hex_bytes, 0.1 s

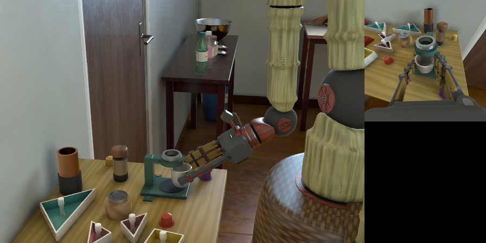R 8 594 1080, -87 49 -9, -10 -1 99, 51. Camera 646, 0 39 92, 100 0 0

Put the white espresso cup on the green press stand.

81480A8518187FE7F5A4E
